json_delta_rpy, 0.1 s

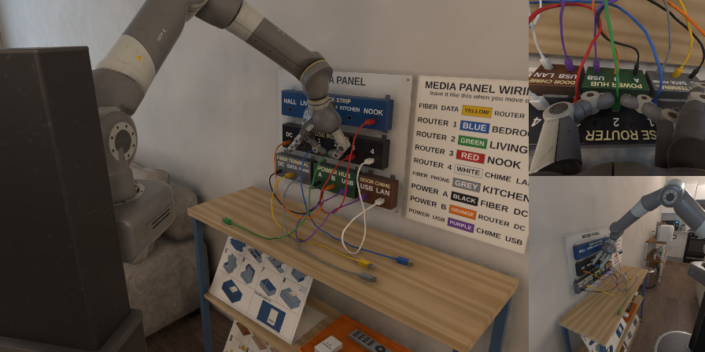R 663 -364 228, 34 -14 -93, 49 87 5, 8, tips 0 -16 159, 30 124 158, 0 15 161, -30 126 155. Base. Camera -561 -465 582, 92 23 -33, 23 -97 -3

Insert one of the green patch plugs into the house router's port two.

{"arm": {"grip": 0.00}}
